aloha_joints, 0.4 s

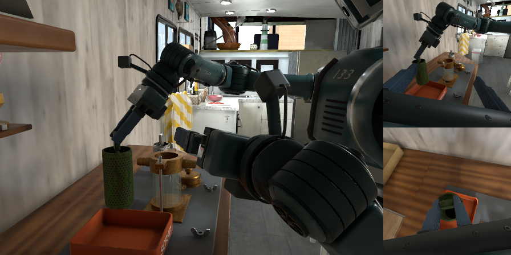R joints 94 3 -81 79 -115 69 44, 559 133 1176, 53 37 -76, 58 -82 0, 25. L joints -11 31 46 136 -64 77 -52, 323 258 1208, 52 -85 -7, -83 -49 -26, 110. Torso joints 484. Base. Camera 258 666 1316, 25 -95 -20, -97 -25 0
[-0.194, 0.533, 0.805, 2.376, -1.119, 1.341, -0.902, 1.00, 1.643, 0.058, -1.417, 1.380, -2.002, 1.212, 0.761, 0.23, 0.484, 0.000, 0.000, 0.000]

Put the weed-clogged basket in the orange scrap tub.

[-0.194, 0.532, 0.805, 2.376, -1.118, 1.341, -0.903, 1.00, 1.589, 0.068, -1.456, 1.408, -2.058, 1.171, 0.795, 0.00, 0.484, 0.000, 0.000, 0.000]
